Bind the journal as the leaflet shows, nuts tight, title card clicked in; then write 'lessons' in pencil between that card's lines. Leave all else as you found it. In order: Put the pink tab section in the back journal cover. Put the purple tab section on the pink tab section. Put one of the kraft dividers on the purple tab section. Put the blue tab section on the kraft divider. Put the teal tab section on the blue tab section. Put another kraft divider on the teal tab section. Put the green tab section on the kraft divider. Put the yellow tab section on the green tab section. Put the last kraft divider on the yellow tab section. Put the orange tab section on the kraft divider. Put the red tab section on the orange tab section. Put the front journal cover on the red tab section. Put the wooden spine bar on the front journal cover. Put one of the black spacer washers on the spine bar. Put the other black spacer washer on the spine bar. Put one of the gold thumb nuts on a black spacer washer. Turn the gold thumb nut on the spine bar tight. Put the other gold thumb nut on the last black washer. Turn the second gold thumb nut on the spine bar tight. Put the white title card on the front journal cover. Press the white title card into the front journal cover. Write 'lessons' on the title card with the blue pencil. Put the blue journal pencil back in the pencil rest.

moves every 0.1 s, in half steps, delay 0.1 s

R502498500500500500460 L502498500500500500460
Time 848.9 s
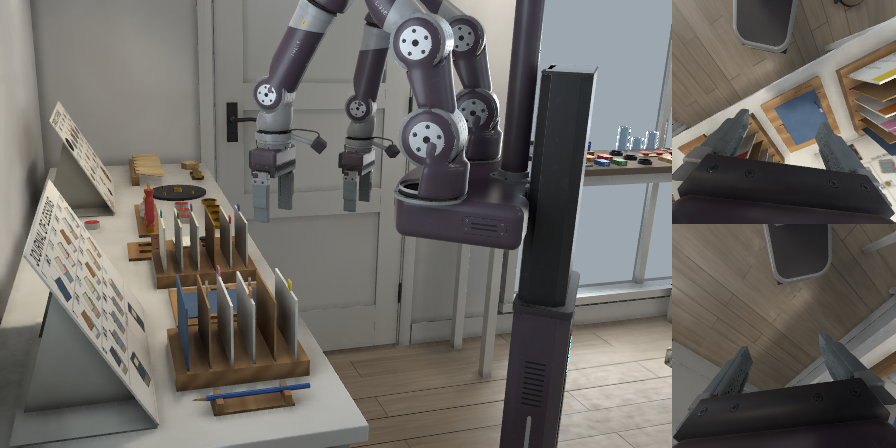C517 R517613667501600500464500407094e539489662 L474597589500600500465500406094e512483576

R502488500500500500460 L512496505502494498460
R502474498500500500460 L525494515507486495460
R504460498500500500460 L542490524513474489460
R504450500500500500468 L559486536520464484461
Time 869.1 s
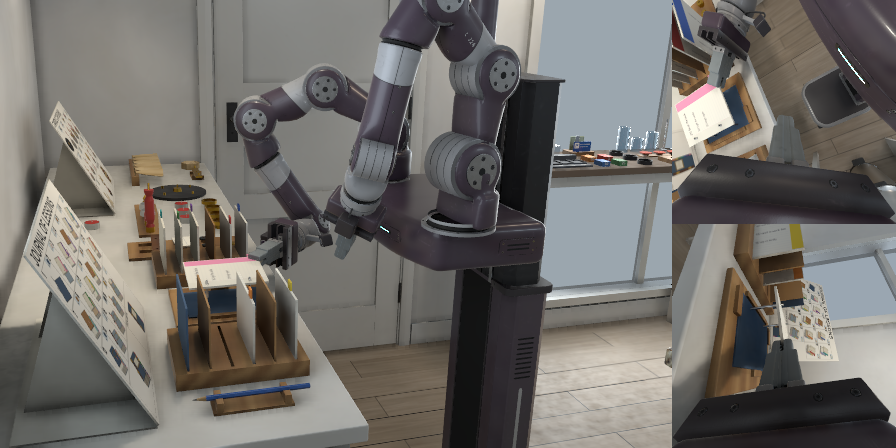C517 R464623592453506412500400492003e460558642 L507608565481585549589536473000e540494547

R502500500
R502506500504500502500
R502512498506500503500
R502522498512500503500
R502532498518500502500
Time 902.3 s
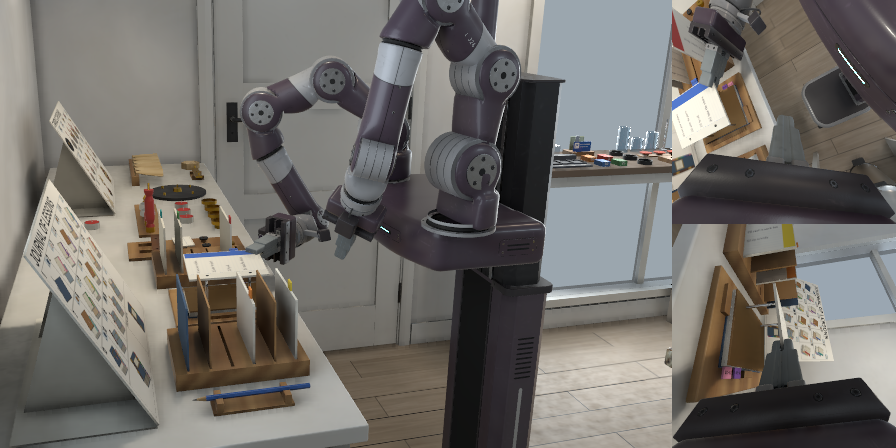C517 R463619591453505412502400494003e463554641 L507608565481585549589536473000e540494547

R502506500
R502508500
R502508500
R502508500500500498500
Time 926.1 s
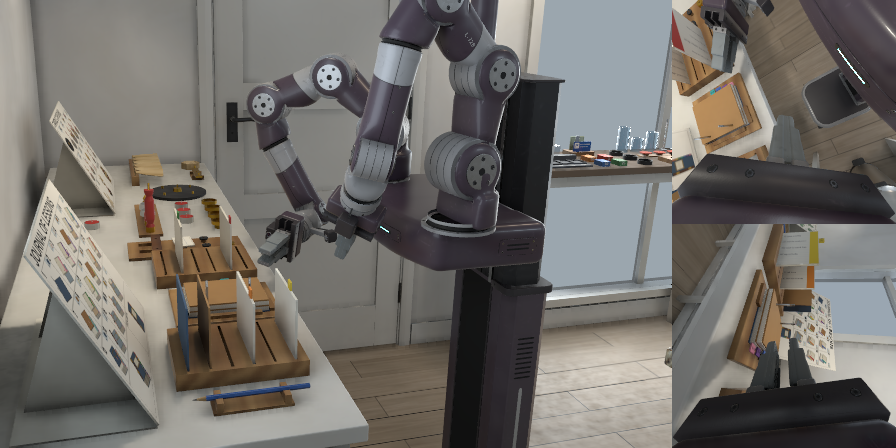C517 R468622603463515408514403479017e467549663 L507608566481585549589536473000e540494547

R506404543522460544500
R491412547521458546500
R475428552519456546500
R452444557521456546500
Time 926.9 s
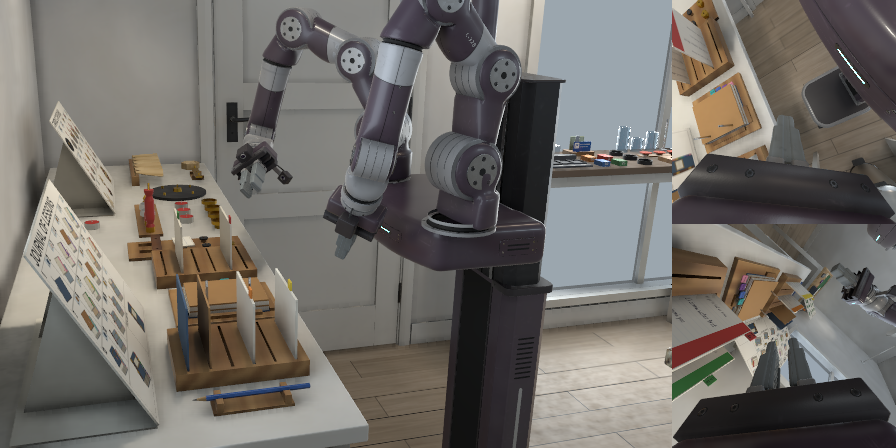C517 R456594626504536407581444482017e481511668 L507608565481585549589536473000e540494547

R399502564520462540500
R397510558520462540500
R396516554520462542500
R397532540520462542500
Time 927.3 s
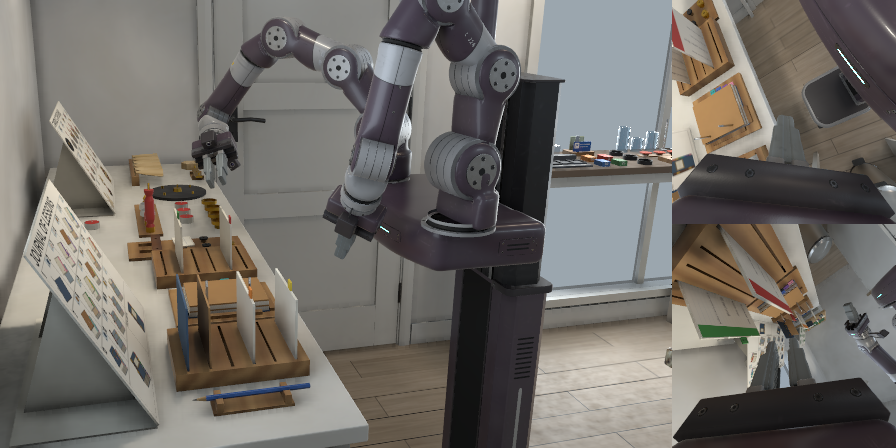C517 R435595641517552416596471502017e472518670 L507608566481585549589536473000e541494547

R407544523518466538500
R427546508515472532500
R450538499512482523500
R474522495507492515500
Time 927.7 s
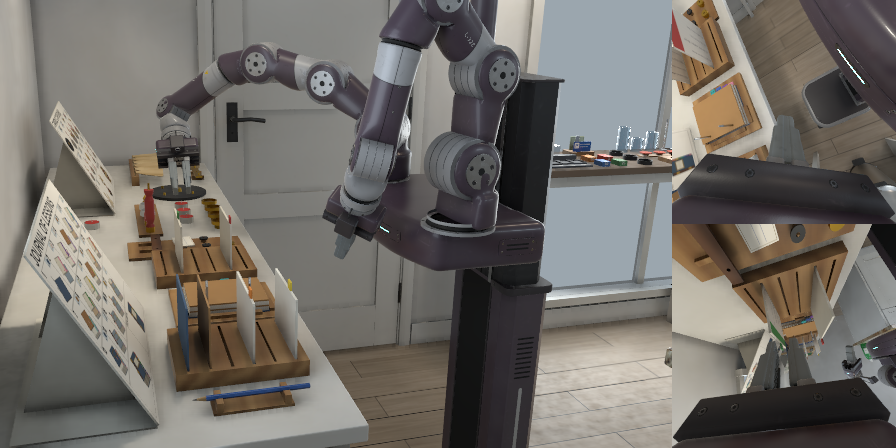C517 R416603648522567429597495525017e461532669 L506608566481585549589536473000e541494548

hold
R500498498500500502500
hold
hold
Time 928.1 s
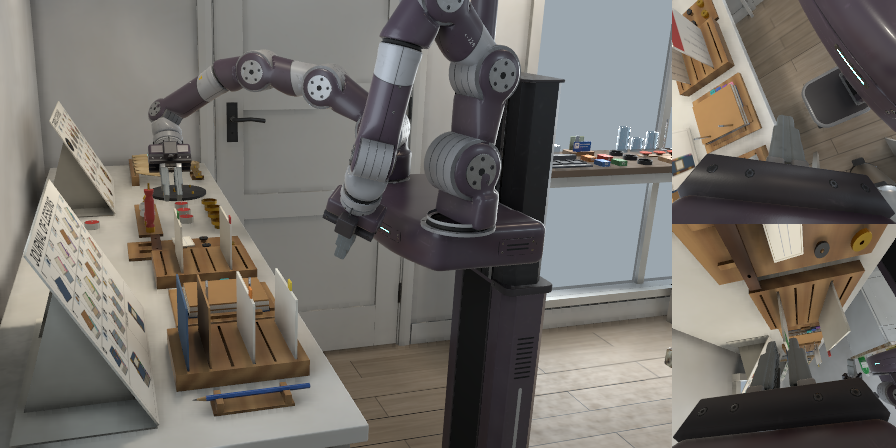C517 R412606648520571432596500529017e459535668 L507608566481585549589536473000e541494548

R502498498
hold
R505502492
R508512483
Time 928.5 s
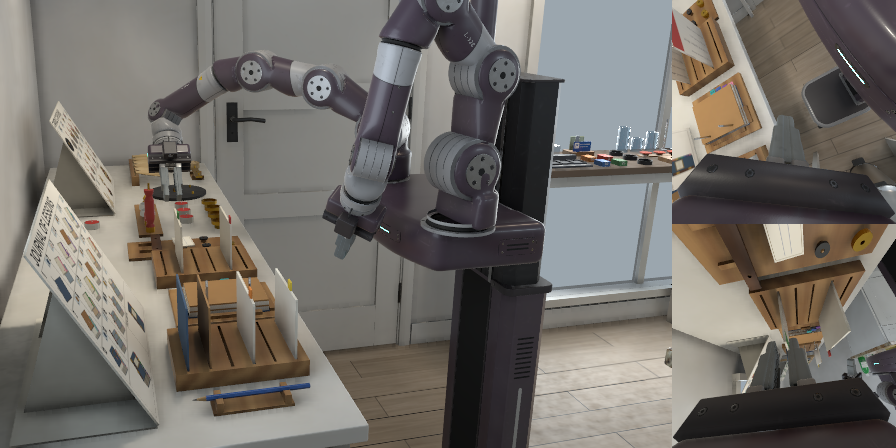C517 R412606648520571432596500529017e459535668 L506608566481585549589536473000e541494547

R509522473
R511528467
R511528467
R511526471
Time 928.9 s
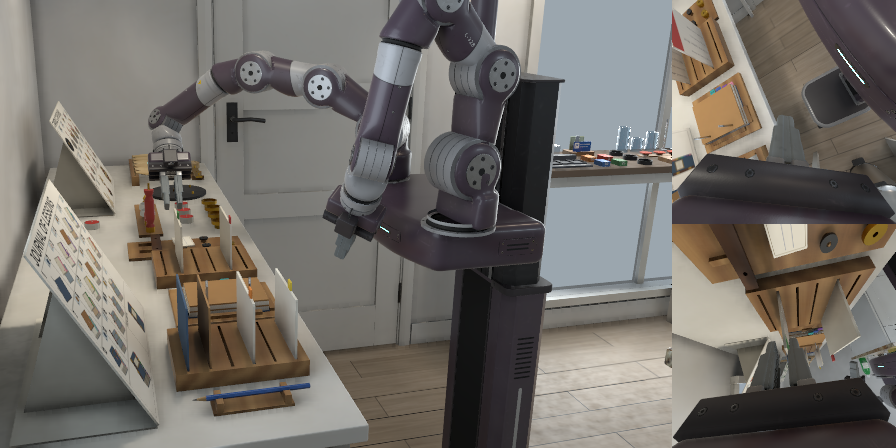C517 R413611642521570432596500529017e459535666 L506608566481585549589536473000e541494547

R508518479
hold
R504500498500500500483
hold
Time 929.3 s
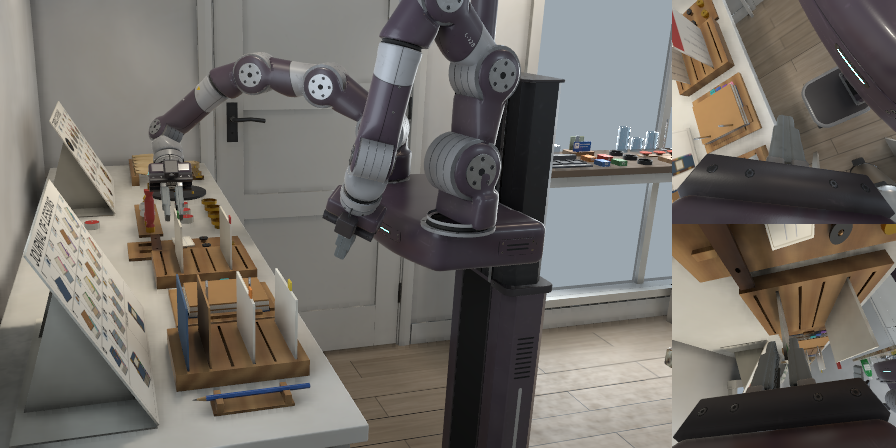C517 R414615638521571432596500529017e458536664 L507608566481585549589536473000e541494548

hold
hold
hold
hold
R500486500
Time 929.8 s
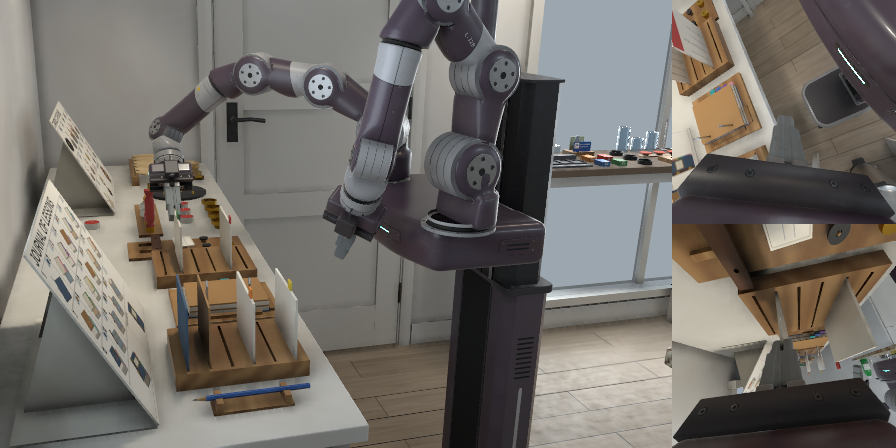C517 R415615638521570432596499529003e458536664 L507608566481585549589536473000e540494547

R500466498
R502446496
R505432494
R505420488
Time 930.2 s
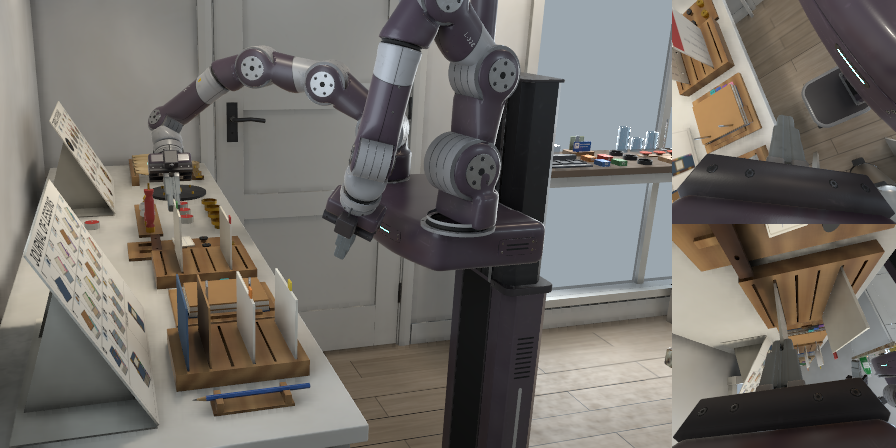C517 R415608638521571432596500529003e460532663 L506608566481585549589536473000e541494548

R508410481500500500500
R513402469498502498500
R519400456495506491500
R525410434492512481500
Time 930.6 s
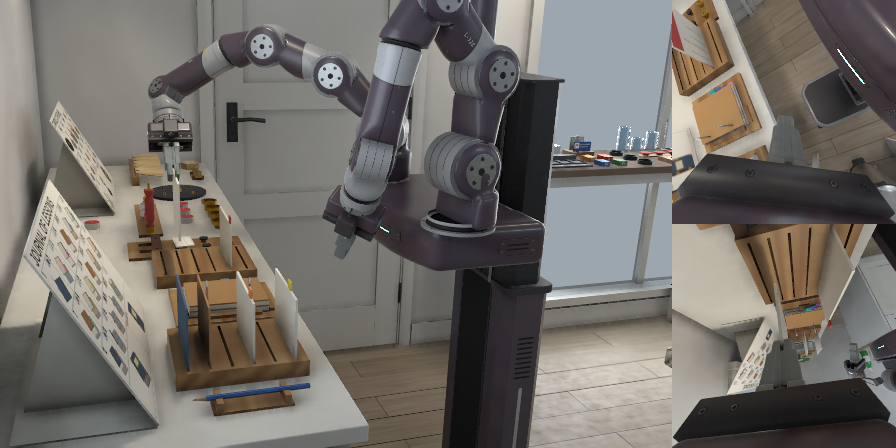C517 R416589633520570432596499527003e465521660 L506608566481585549589536473000e541494547

R529430411485522470500
R533452395480532462500
R533474391476536457500
R535490397474538455500
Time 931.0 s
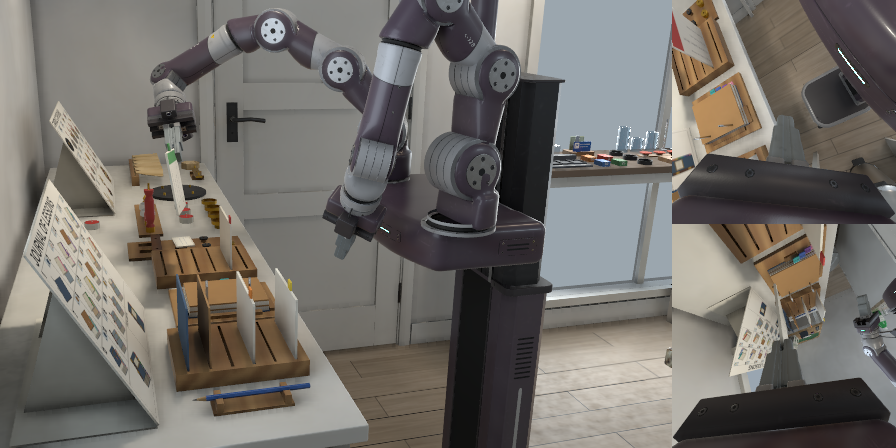C517 R421576613520557421597480510003e471512654 L506608565481585549589536473000e540494547

R538498405475538453500
R544506420477538453500
R549514433477538453500
R556520447476538455500
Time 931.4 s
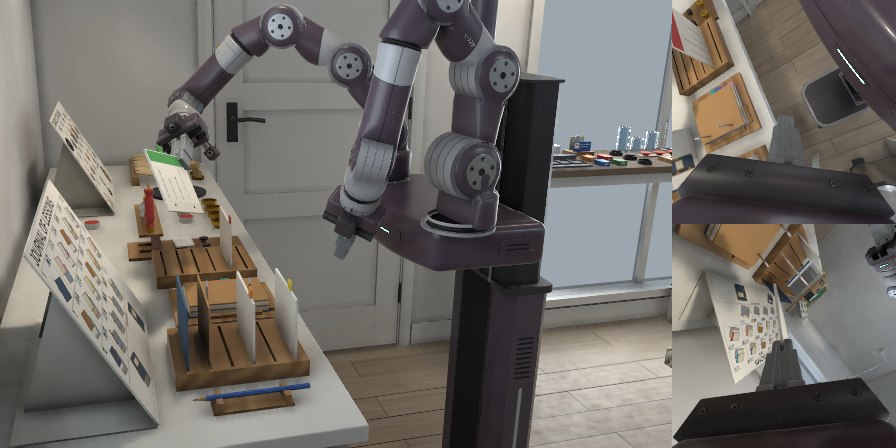C517 R429577594511536407585449490003e474510648 L507608565481585549589536473000e540494548

R562526462476538455500
R567532475476538455500
R572538485477536453500
R577544496477536453500
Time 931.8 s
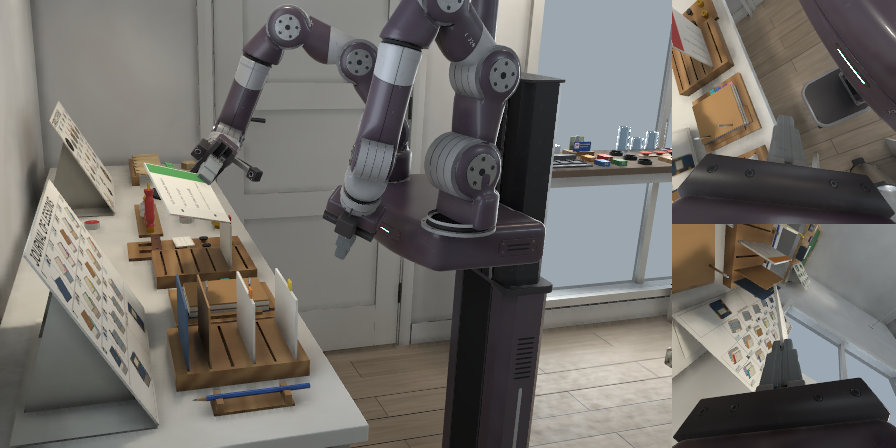C517 R442583586491518402559422481003e477510645 L507608565481585549589536473000e540494547

R580548504478536456500
R579554510478536458500
R573558514478534458500
R559556512482530464500
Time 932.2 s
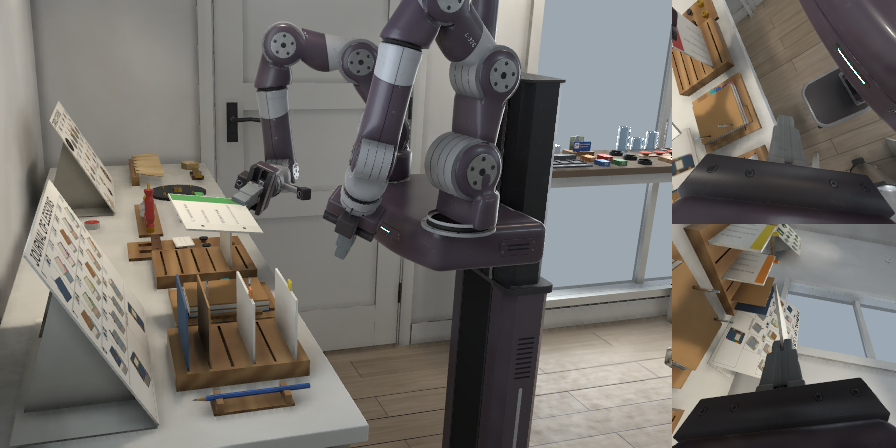C517 R458594587468507405525405484003e475519642 L507608565481585549589536473000e540494547

R543552511487522472500
R527550511490516481500
R513552511491512485500
R499550510495508491500
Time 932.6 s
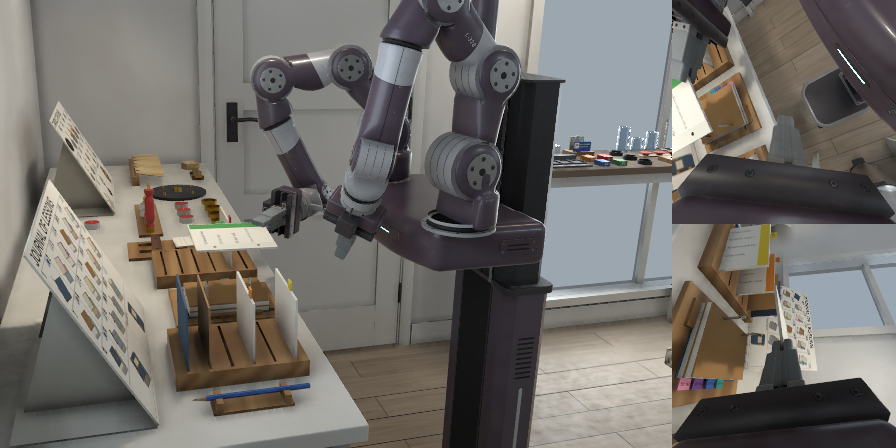C517 R466605589455505411505400492003e469536638 L507608565481585549589536473000e540494548

R487548509
R483546510
R483544510
R489530507
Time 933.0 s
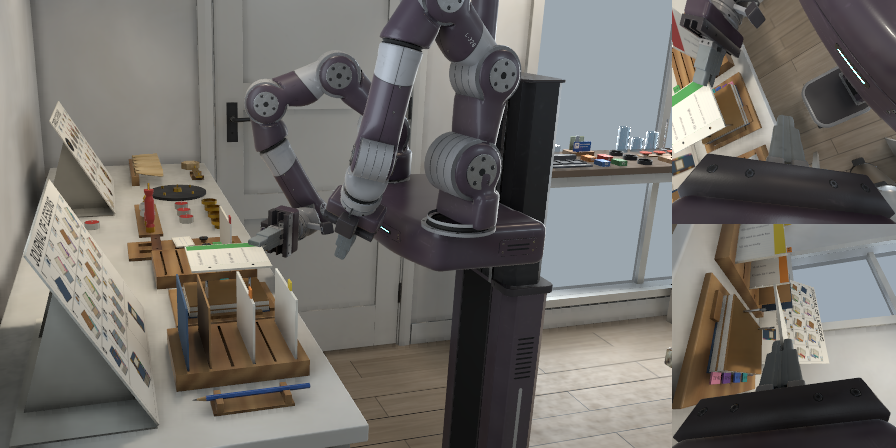C517 R464616591453504412502400494003e466549640 L507608565481585549589536473000e541494547

R496512504
hold
hold
hold
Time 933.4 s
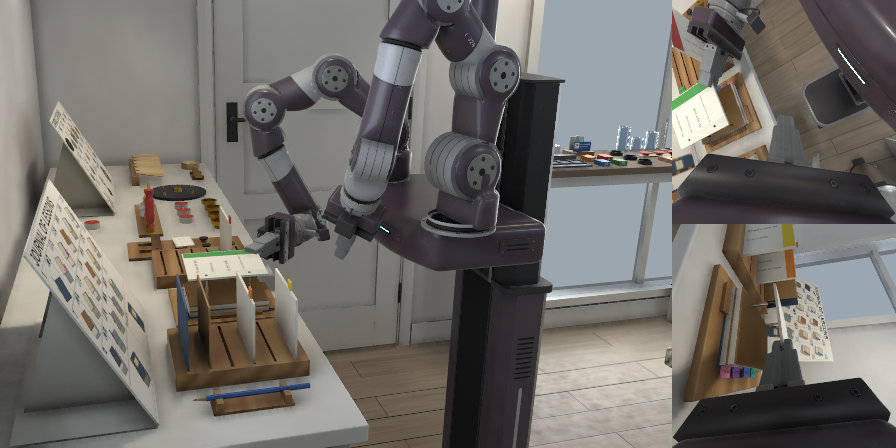C517 R462619592453505412502400493003e465552642 L507608565481585549589536473000e540494547

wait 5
R504500500
R504502500498500498500
R504504500
R502506500
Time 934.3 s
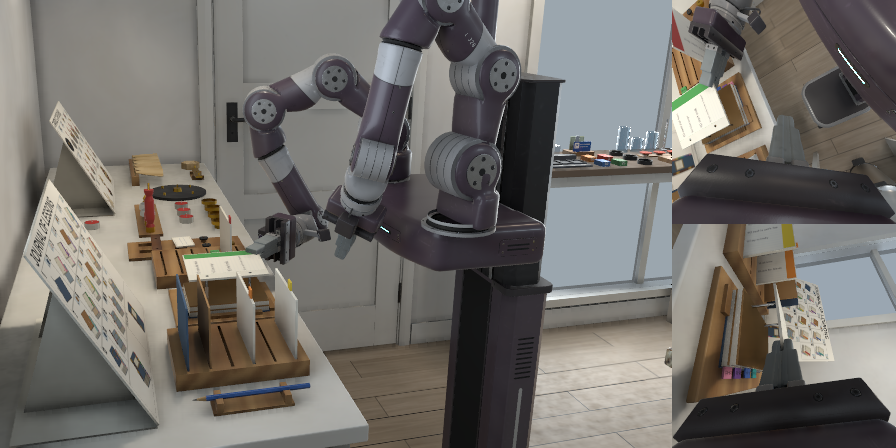C517 R463619592453505412501400494003e465553641 L507608565481585549589536473000e540494547

R502508500
R502508500
R502508500
R502510500
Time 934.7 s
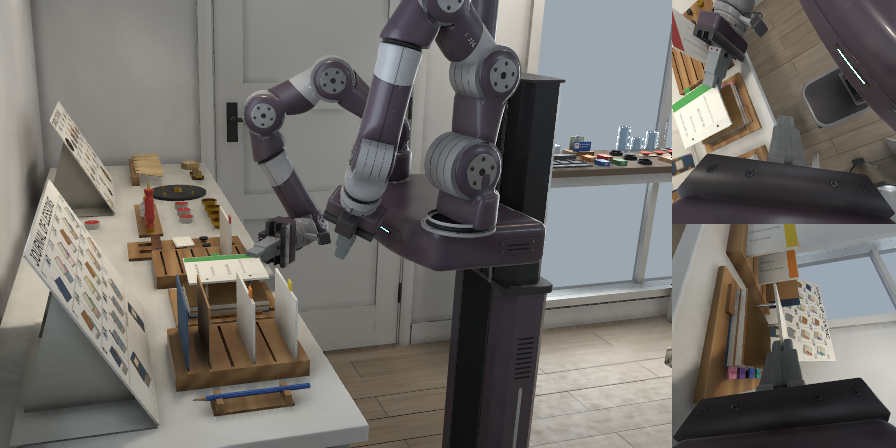C517 R463621592453504412501400495003e464555641 L507608565481585549589536473000e540494547

hold
R502502500
R502500500500500500500
hold
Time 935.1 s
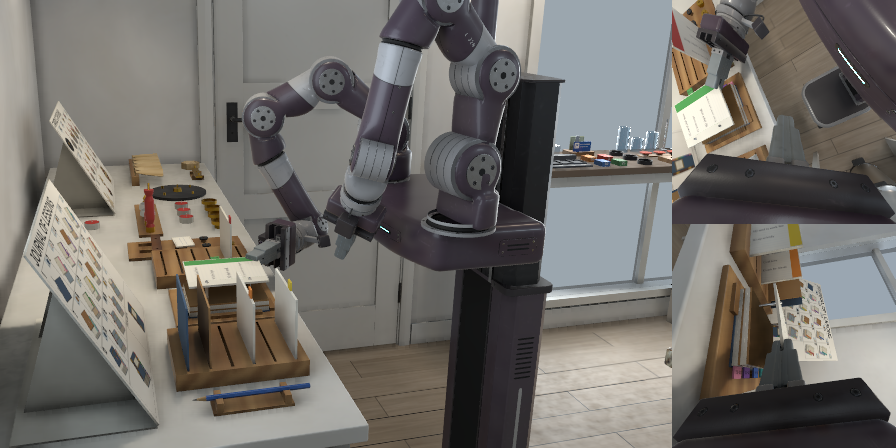C517 R463623592453505412501400494003e464556641 L507608565481585549589536473000e540494547

hold
R502504500504500500500
R502510500508500503500
R502512500510500505500
R502514498514500503500
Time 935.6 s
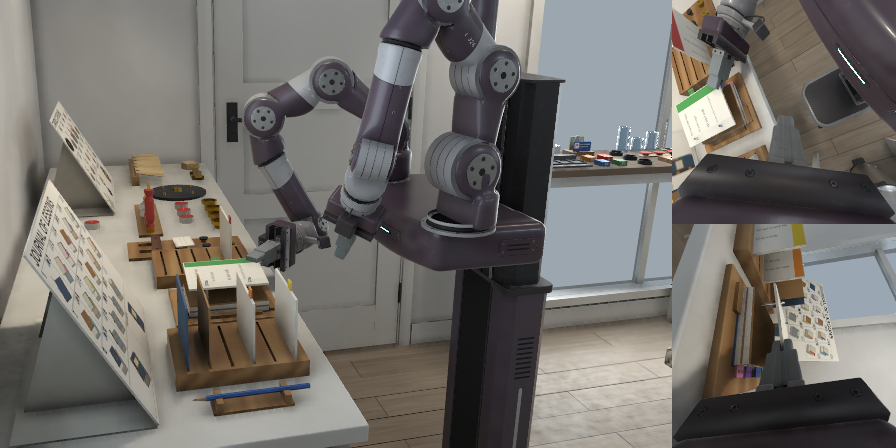C517 R463624592453506412502400492003e464557641 L507608565481585549589536473000e540494547

R502518498520500502500
R502510498518500504514
hold
R502500500
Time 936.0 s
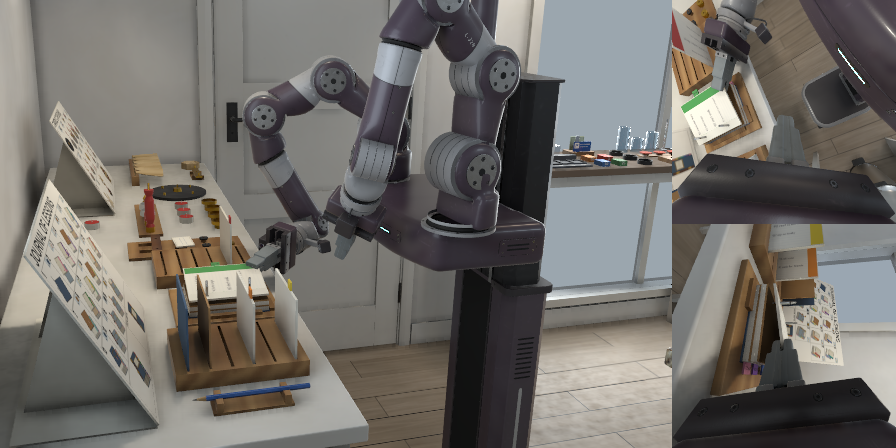C517 R463627591452514413504402482005e465555639 L507608565481585549589536473000e540494547

hold
hold
R502498500
R504498502500498500500
R512498517500496500500
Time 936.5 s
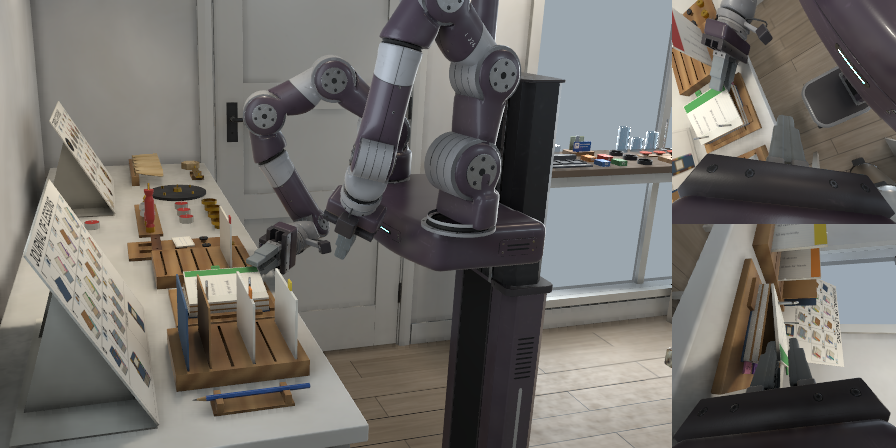C517 R463627591452515414505402481017e465555639 L507608565481585549589536473000e540494547

R521496534500494500500
R528490539502488504500
R535482532505482511500
R538462500510476521500
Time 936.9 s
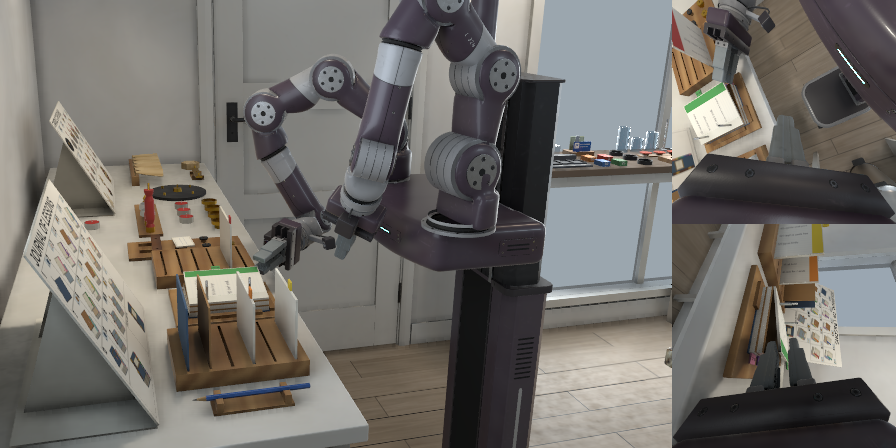C517 R467626597456515411507402481017e465554651 L507608565481585549589536473000e540494547

R536440466515472532500
R534430441520466540500
R531430435520462544500
R523436436520460544500
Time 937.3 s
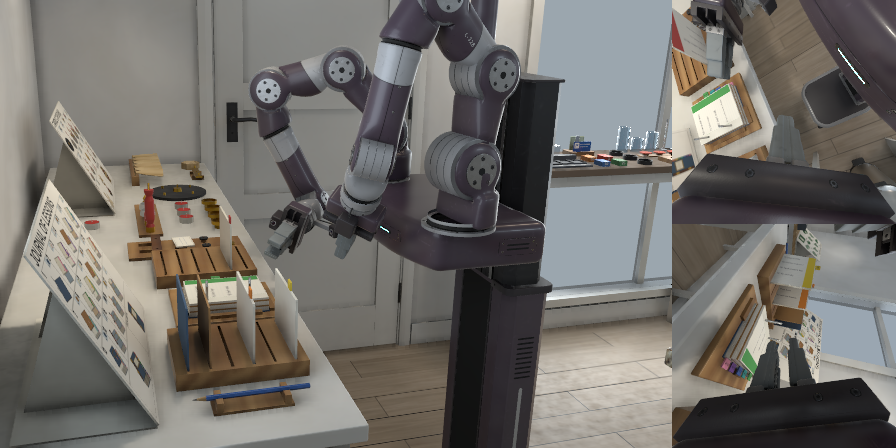C517 R474615592471518406531409473017e468540647 L507608566481585549589536473000e540494547

R510444439520460544500
R500454442520460544500
R492460441520458544500
R488466442520458542500
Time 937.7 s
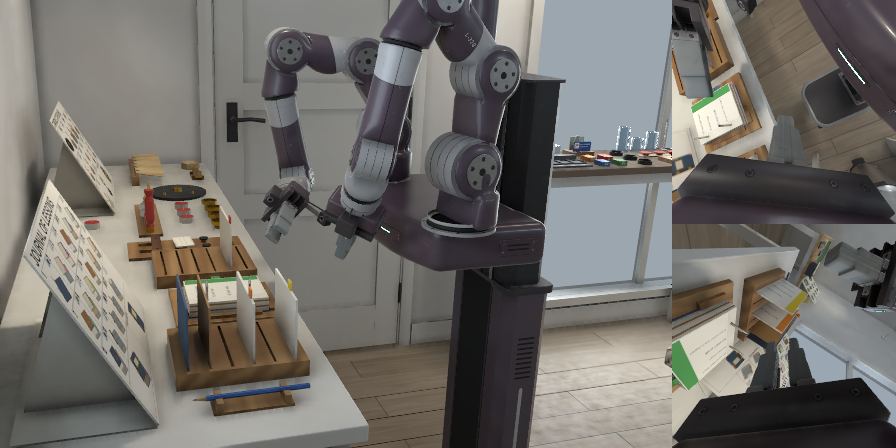C517 R475604578492527404566429474017e478519634 L507608565481585549589536473000e540494547

R486472444522458542500
R487480446522458542500
R491488451522460542500
R501500456520460542500
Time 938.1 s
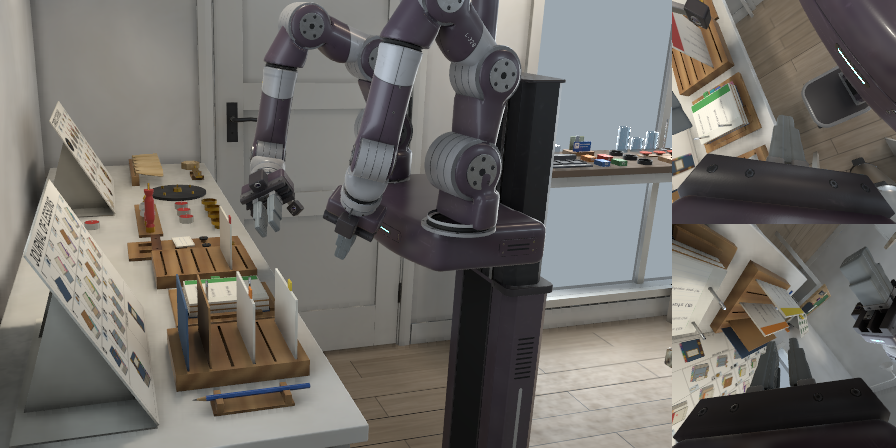C517 R472598566510543410589457490017e487508628 L507608565481585549589536473000e540494547

R508512459520460542500
R518526466520462540500
R525532472520464538500
R524530480517470530500
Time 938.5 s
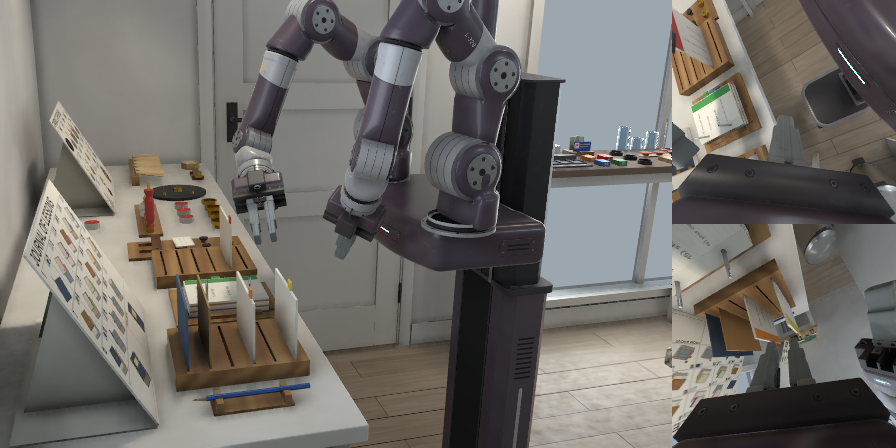C517 R473601557519561423598486513017e491506621 L507608565481585549589536473000e540494548

R518522486512480521500
R509512493505490513500
hold
R502498502500500500500
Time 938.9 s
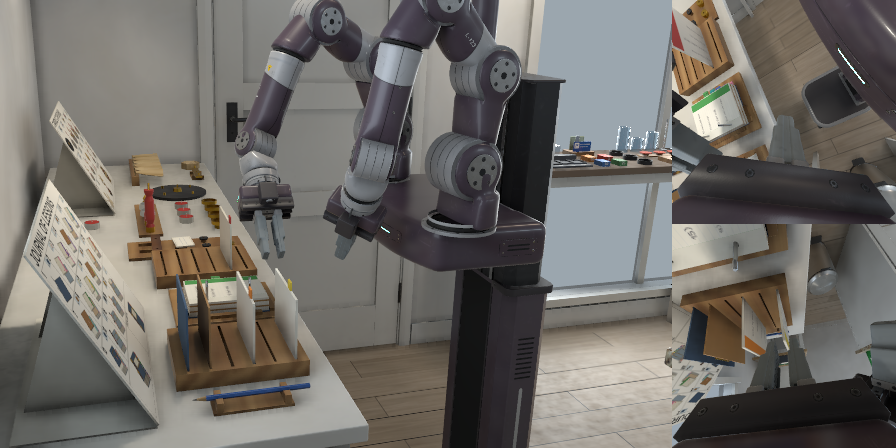C517 R477606553520571432596500529017e493506616 L507608565481585549589536473000e540494547

hold
hold
R505508492
R508518481
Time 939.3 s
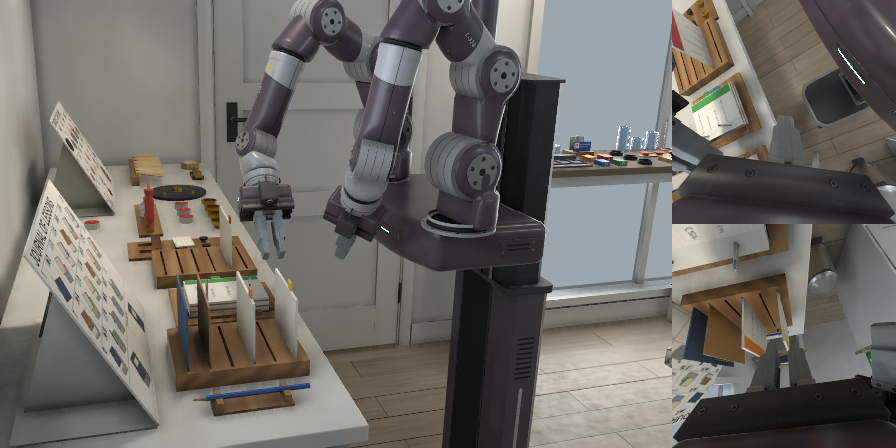C517 R477607553520571432596500529017e493506616 L507608565481585549589536473000e540494547

R509526475
R511530473
R511528475
R508522479
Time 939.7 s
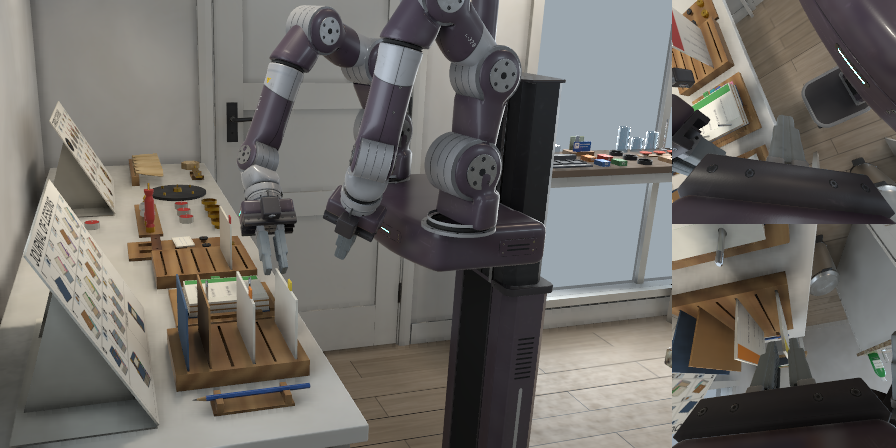C517 R479613547521571433596500529017e492510611 L507608565481585549589536473000e540494548

R505512488
R502502496500500500483
R502500502
hold
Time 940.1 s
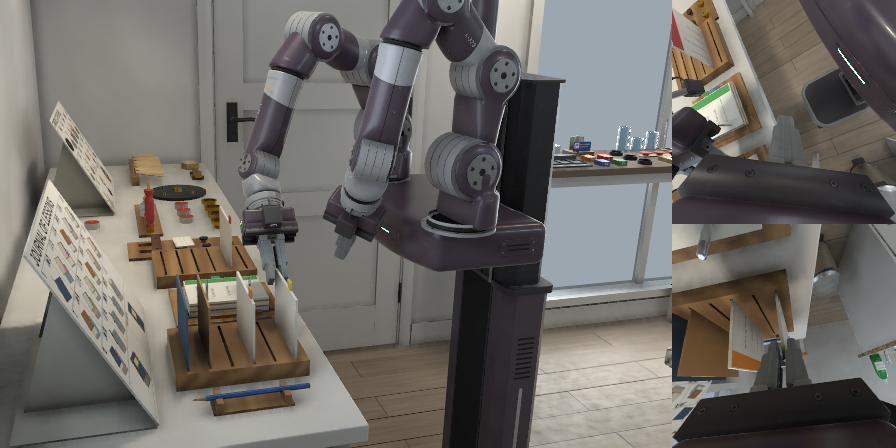C517 R479615545521571433596500529003e491513608 L507608565481585549589536473000e540494547

hold
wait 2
R502496502
R502478502
R502454500
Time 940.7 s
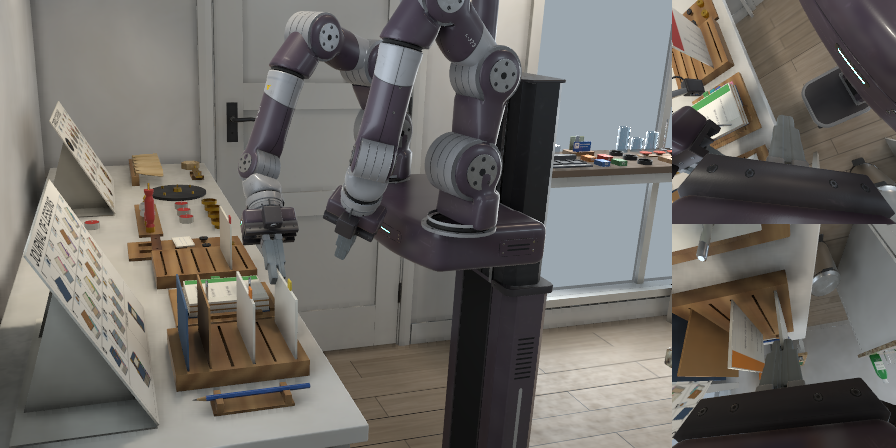C517 R479615545521571433596500529003e491513608 L507608565481585549589536473000e540494547

R502436502
R502428502
R500410504498500498500
R497396508496504496500
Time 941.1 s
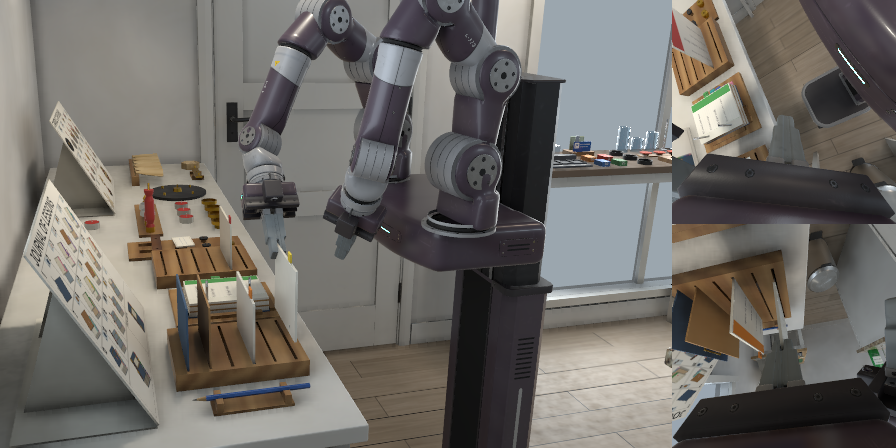C517 R479601545520571433596500529003e496505613 L507608565481585549589536473000e540494547

R492394521490514483500
R486402535483526468500
R481422544478534458500
R479446546476536455500
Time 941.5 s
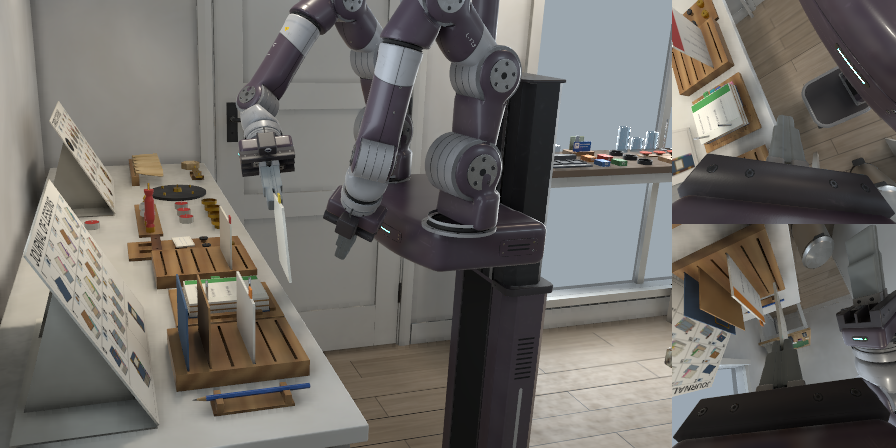C517 R477580550520561424598487515003e502495624 L507608565481585549589536473000e540494547

R480472542477538453500
R482490540477538453500
R486506543475540453500
R488516543476540455500
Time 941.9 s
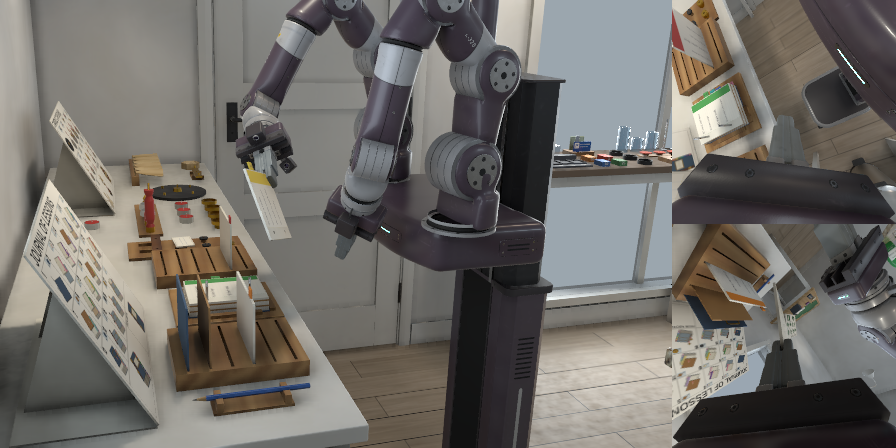C517 R473575560514540409589455494003e501495631 L507608565481585549589536473000e540494547

R488526543476538455500
R488532543476538455500e457544506 Le498500500
R490538541476538455500
R491542543478538456500
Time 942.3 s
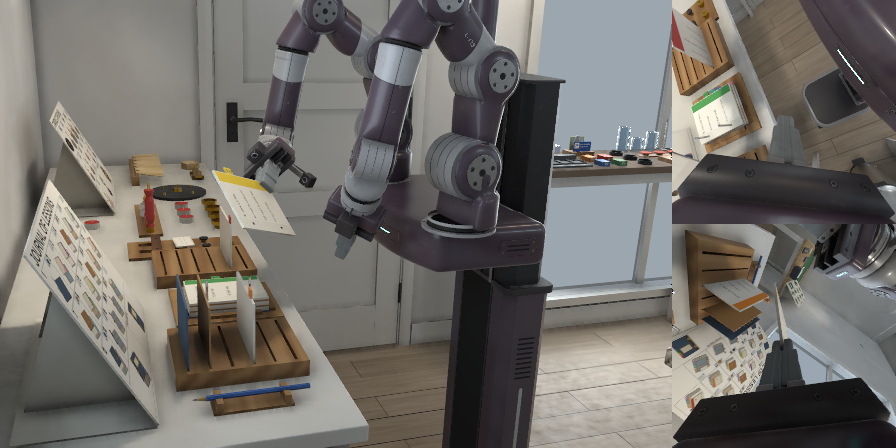C517 R471581569496521402565426482003e492502633 L507608565481585549589536473000e540494547

R489546543478538456500
R489552545476538455500
R489556545476538457500
R487558545480536460500
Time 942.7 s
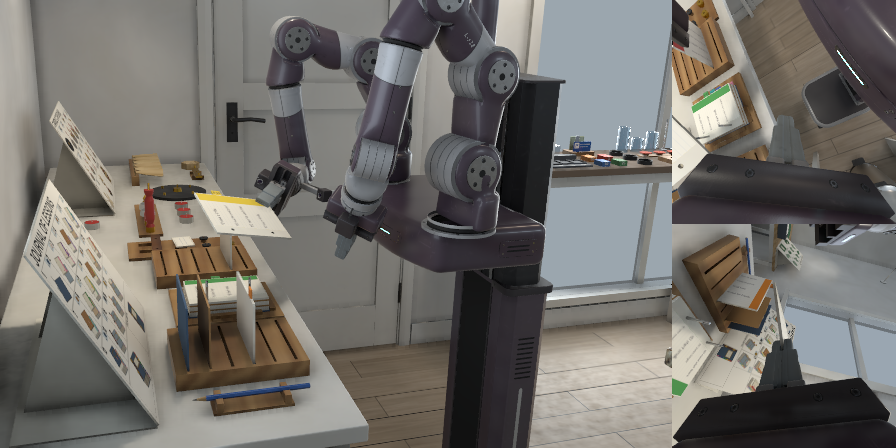C517 R468592579473508404532407483003e480516633 L507608565481585549589536473000e540494547

R488556539483530466500
R491552533487522474500
R491550527490516481500
R492550523493512487500
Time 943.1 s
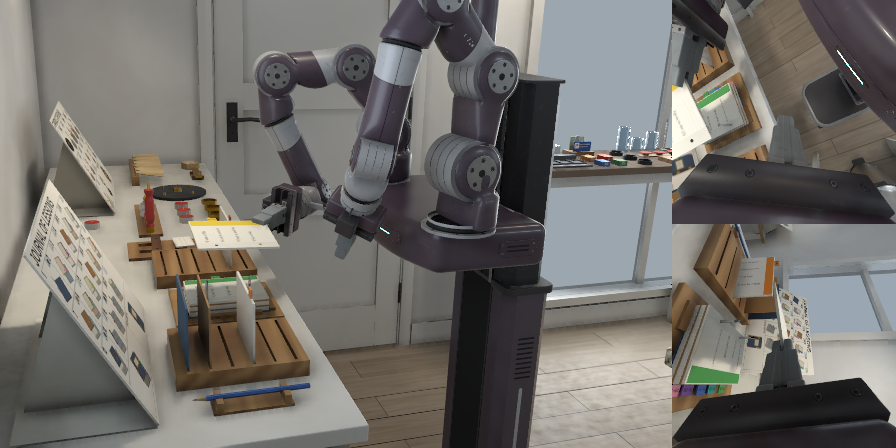C517 R466604587456505410507401491003e471534635 L507608565481585549589536473000e540494547

R490550517497506494500
R490548515498502496500
R491546513
R493540511
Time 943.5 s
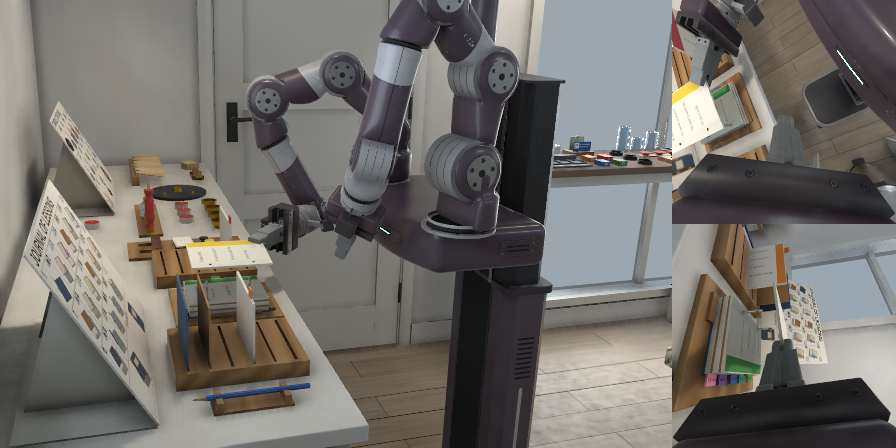C517 R464614591453505412502400494003e467547639 L507608565481585549589536473000e540494547

R497524506
hold
R502498500
hold
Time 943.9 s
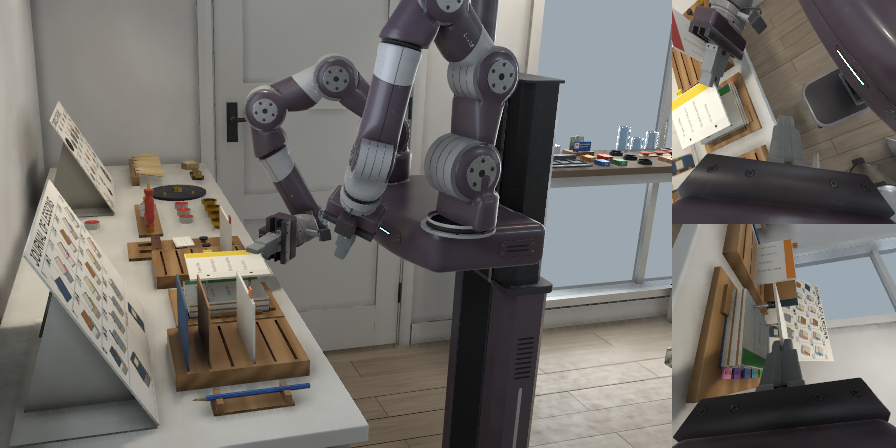C517 R463619592453505412502400493003e465552641 L507608565481585549589536473000e540494547

hold
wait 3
R500500500
R496502500498498498500
R496504502
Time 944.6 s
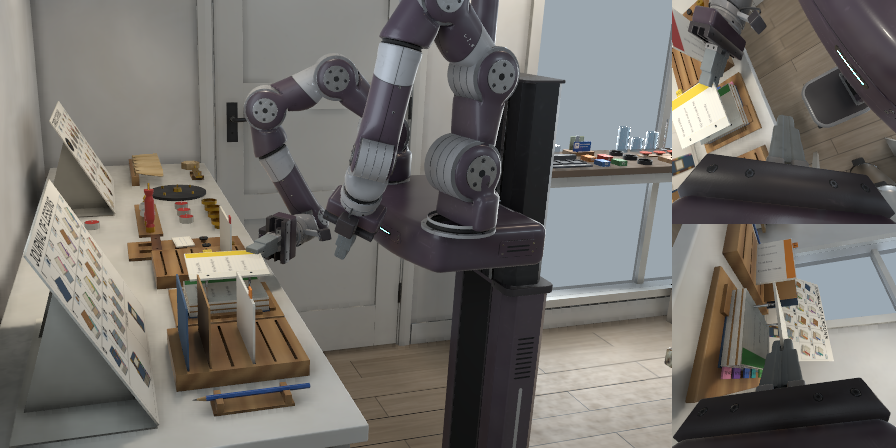C517 R463619592453505412501400494003e465552641 L507608565481585549589536473000e540494547

R500506502
R502508500
R502508500
R502508500
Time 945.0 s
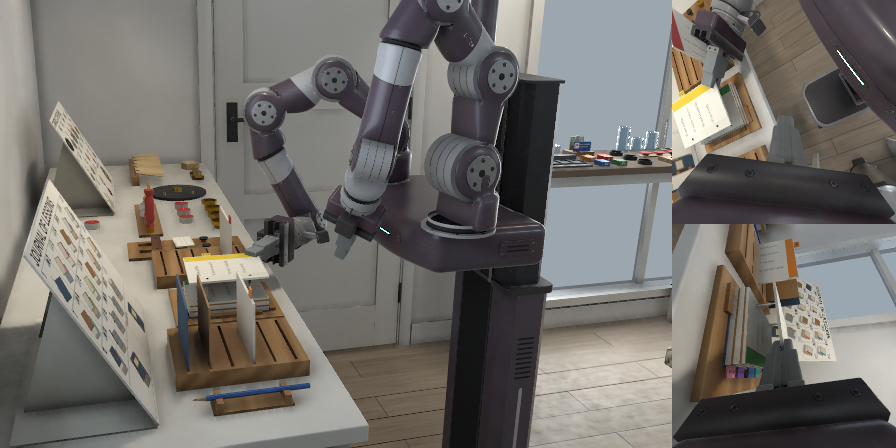C517 R462621592453505412501400494003e465554642 L507608565481585549589536473000e540494547

R502508500
R502506500
hold
hold
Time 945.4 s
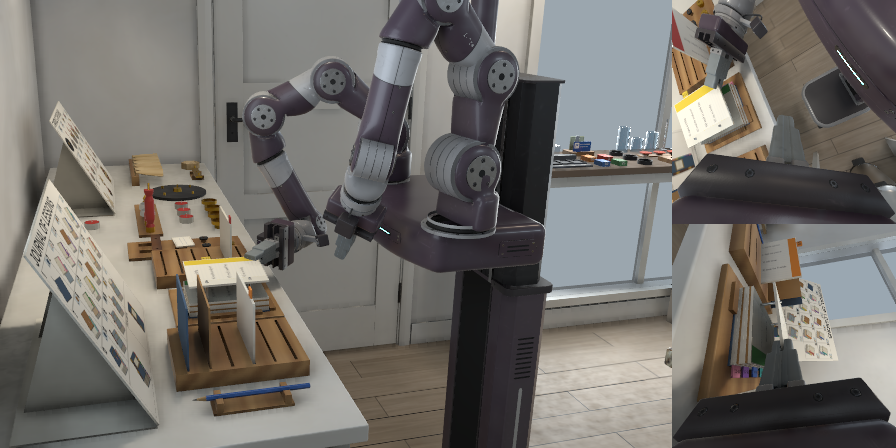C517 R462623592453505412501400494003e465556642 L507608565481585549589536473000e540494547

hold
R502506500504500500500
R502512500508500503500
R502510498510500503500
R502508498514500503500
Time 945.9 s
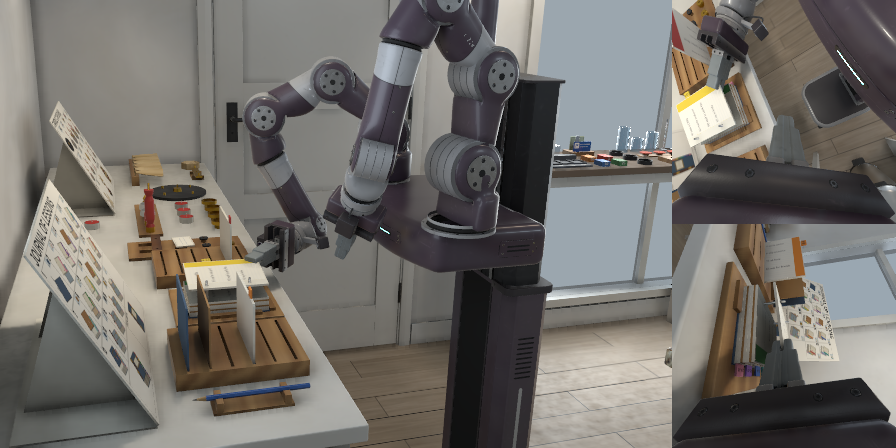C517 R462624592453507412502400491003e465556642 L507608565481585549589536473000e540494547

R502504498514498505500
R502504498514500505514
hold
hold
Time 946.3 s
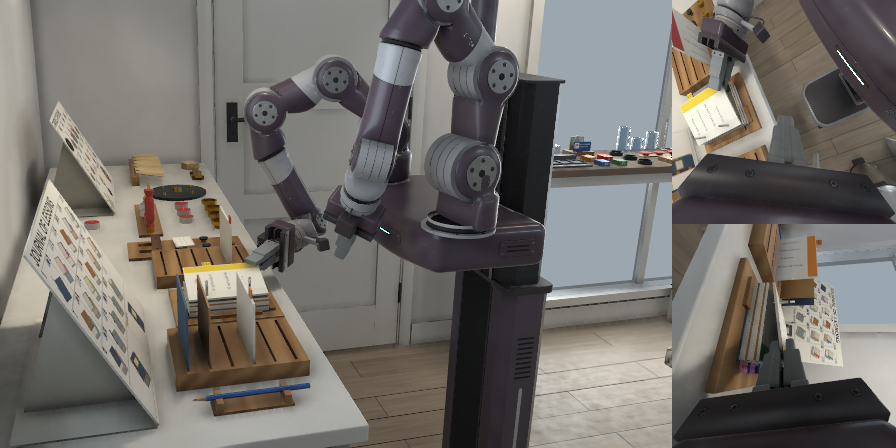C517 R462626591453515413504402481017e465553640 L507608565481585549589536473000e540494547

hold
hold
hold
R504500504500498500500
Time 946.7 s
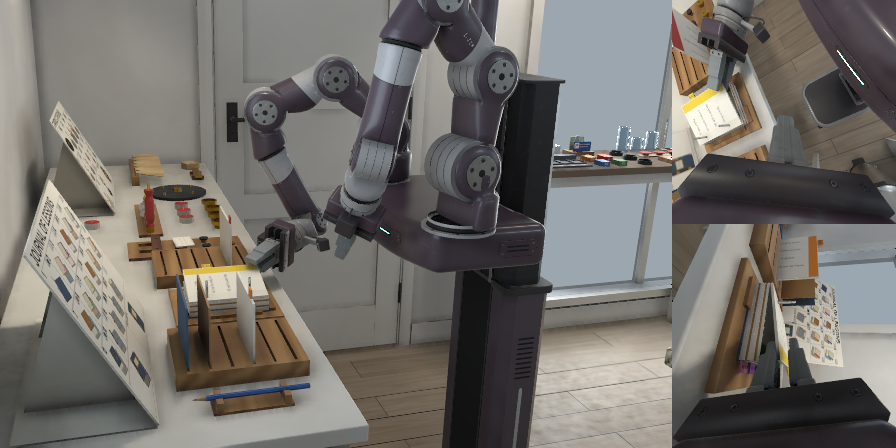C517 R462626591453515413504402481017e465553640 L507608565481585549589536473000e540494547

R512498517500496500500
R521496532500492500500
R530490537502488504500
R535482532505484511500
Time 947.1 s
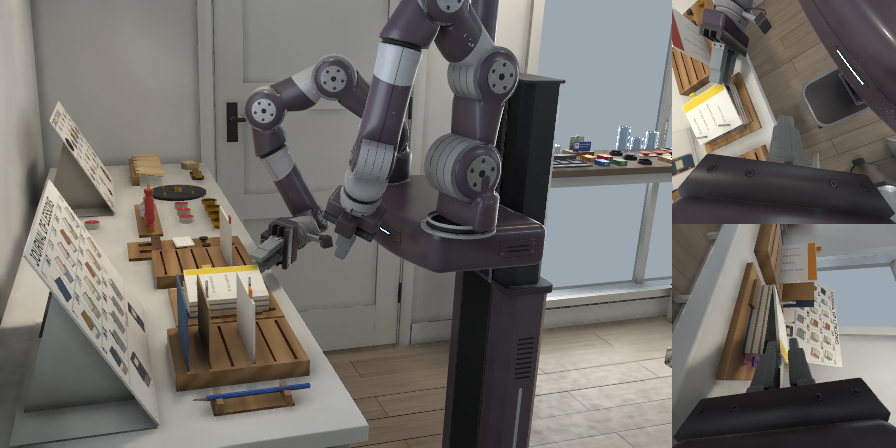C517 R465625596456515411506402481017e465553647 L507608565481585549589536473000e540494547

R536462500510478521500
R534444463515470532500
R530434439518466540500
R523432432520462544500
